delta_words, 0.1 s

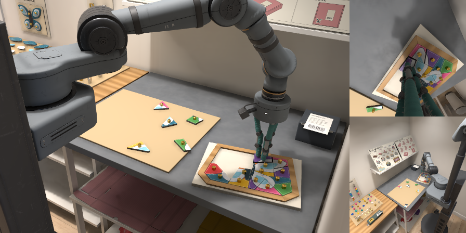R 283 628 851, 0 100 -1, 87 0 -50, 11. Base. Camera 666, 1 50 86, 100 -1 0

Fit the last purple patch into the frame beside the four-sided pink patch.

R right 4 down 1 away 1 close 11
